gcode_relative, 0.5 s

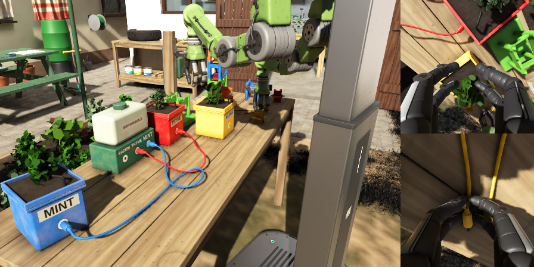R 431 -425 16, 1 1 -100, 81 -59 1, 1, tips 18 -6 148, 18 11 148, -18 16 147, -18 -17 146. L 481 35 244, 0 -2 -100, 91 -41 0, 27, tips 18 22 146, 18 -22 147, -18 -22 147, -18 22 147. Base. Camera -372 984 542, 61 -70 -38, -75 -66 -1

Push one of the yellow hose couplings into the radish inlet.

T1 G91 G1 X0.0 Y0.0 Z0.0 A0.0 B0.0 C0.0 S0.0
T1 M100 (thumb) -0.2 24.7 -17.1
T1 M100 (index) 0.0 -34.0 -26.0
T1 M100 (middle) 0.0 -38.5 -22.7
T1 M100 (ring) 0.0 37.5 -21.9
T2 G91 G1 X0.0 Y0.0 Z0.0 A0.0 B0.0 C0.0 S27.3
